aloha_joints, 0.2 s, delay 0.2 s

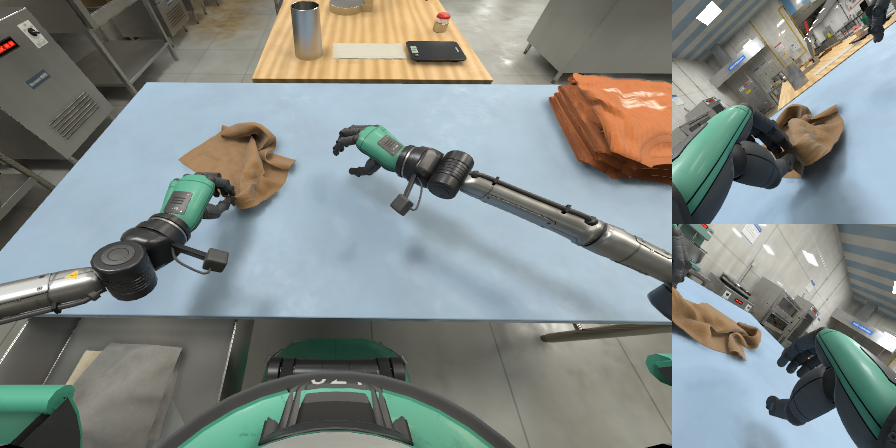R joints 54 53 -64 112 43 -10 18, 542 -24 871, 42 51 -75, 48 58 66, 39, tips 15 19 124, 21 74 126, 4 74 126, -13 74 122, -28 76 109. L joints 100 90 -129 144 -29 -51 105, 447 227 855, 58 -7 -81, -81 9 -58, 0, tips 16 -43 122, 20 -58 125, 4 -56 124, -13 -53 122, -27 -55 109. Torso joints 197. Base. Head 0 48. Camera 154 0 1228, 52 0 -85, 0 -100 0
[1.745, 1.571, -2.256, 2.511, -0.507, -0.884, 1.836, 0.00, 0.016, -0.043, 0.122, 0.020, -0.058, 0.125, 0.004, -0.056, 0.124, -0.013, -0.053, 0.122, -0.027, -0.055, 0.109, 0.943, 0.932, -1.121, 1.962, 0.752, -0.174, 0.318, 0.41, 0.015, 0.019, 0.124, 0.021, 0.074, 0.126, 0.004, 0.074, 0.126, -0.013, 0.074, 0.122, -0.028, 0.076, 0.109, 0.197, 0.000, 0.000, 0.000, 0.000, 0.838]

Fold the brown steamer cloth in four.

[1.745, 1.571, -2.256, 2.511, -0.507, -0.883, 1.836, 0.00, 0.016, -0.052, 0.118, 0.020, -0.049, 0.122, 0.004, -0.054, 0.123, -0.013, -0.053, 0.122, -0.027, -0.055, 0.109, 1.075, 0.825, -1.208, 1.883, 0.826, -0.267, 0.287, 0.41, 0.015, 0.019, 0.125, 0.021, 0.074, 0.126, 0.004, 0.074, 0.126, -0.013, 0.074, 0.122, -0.027, 0.076, 0.109, 0.197, 0.000, 0.000, 0.000, -0.001, 0.837]
